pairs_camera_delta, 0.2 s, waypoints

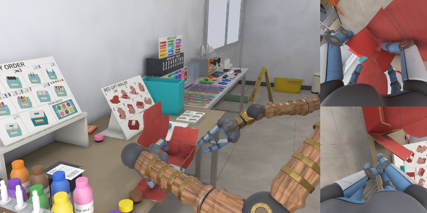R 216 186 1418, -81 57 12, -23 -49 84, 0, tips 0 27 161, 24 5 188, -1 36 190, -33 3 190. L 5 236 1178, 31 30 91, -23 95 -23, 97, tips 0 45 178, 87 1 182, 0 -73 179, -77 2 183. Base. Camera 1377, 0 -96 -29

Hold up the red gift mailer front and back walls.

R: position x=+0 y=+0 z=+0 thumb thumb_x=+0 thumb_y=+1 thumb_z=-1 index index_x=+8 index_y=+0 index_z=+1 middle middle_x=+0 middle_y=-2 middle_z=-1 ring ring_x=+0 ring_y=+0 ring_z=+0 | L: position x=+0 y=+3 z=+1 rotation rx=+0.8 ry=+0.3 rz=-0.4 grip=+1 thumb thumb_x=+0 thumb_y=+0 thumb_z=+1 index index_x=-16 index_y=-1 index_z=+1 middle middle_x=+0 middle_y=+0 middle_z=-1 ring ring_x=+4 ring_y=+0 ring_z=+0 | base forward=+0 left=+0 turn_left=+0.0
